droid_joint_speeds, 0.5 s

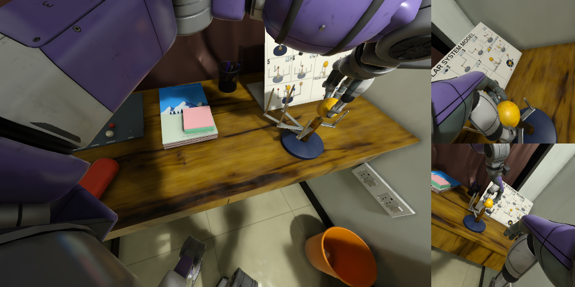R joints 129 111 -83 128 113 -50 -22, 399 -337 200, 21 15 -97, 79 56 26, 96, tips 15 -12 123, 21 106 124, 4 106 125, -13 107 122. L joints 139 9 -99 89 68 -81 88, 585 -69 169, 0 0 -100, -100 -9 0, 51, tips 15 -13 124, 24 -80 125, 6 -79 125, -10 -40 64. Torso joints 297. Base. Head 30 55. Camera 182 36 418, 50 29 -82, 50 -87 0

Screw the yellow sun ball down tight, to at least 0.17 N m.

[-0.01, 0.00, -0.01, 0.00, -0.01, 0.01, 0.00, 0.00, 0.000, 0.000, 0.000, 0.000, 0.000, 0.000, 0.000, 0.000, 0.000, 0.000, 0.000, 0.000, -0.16, -0.57, 0.11, -0.91, 0.11, -0.88, 1.00, 0.54, 0.000, -0.009, 0.000, 0.000, 0.010, 0.000, 0.000, 0.007, 0.000, 0.000, 0.000, 0.000, 0.005, 0.000, 0.000, 0.000, 0.00, 0.00]
